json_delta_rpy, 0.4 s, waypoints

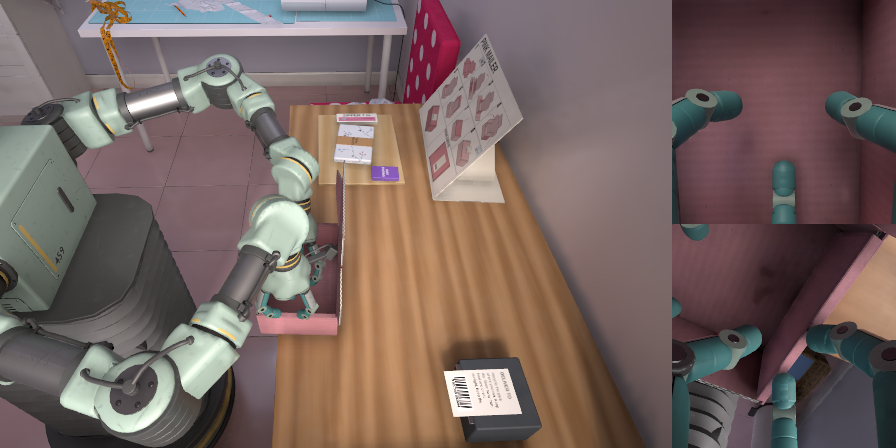R 524 -124 879, 0 -1 -100, -9 -100 1, 36, tips 0 -26 147, 22 13 146, -23 13 146. L 534 -9 819, -4 -41 -91, -91 -37 21, 61, tips 0 40 146, 35 -20 146, -32 -18 145. Base. Camera 581 -545 1586, 5 66 -75, 100 -6 1

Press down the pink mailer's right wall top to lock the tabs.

{"right": {"position": {"x": 0.7, "y": 0.1, "z": -13.0}, "thumb": {"thumb_x": 0.0, "thumb_y": -0.1, "thumb_z": 0.0}, "index": {"index_x": 0.1, "index_y": -0.3, "index_z": 0.1}, "middle": {"middle_x": 0.0, "middle_y": -0.3, "middle_z": 0.1}}, "left": {"position": {"x": -0.5, "y": 0.7, "z": -13.0}, "rotation": {"roll": -0.6, "pitch": 0.4, "yaw": -0.1}, "grip": 0.61, "thumb": {"thumb_x": 0.0, "thumb_y": 0.1, "thumb_z": 0.0}, "index": {"index_x": -0.4, "index_y": -0.3, "index_z": -0.3}, "middle": {"middle_x": -30.0, "middle_y": -22.9, "middle_z": 1.1}}}
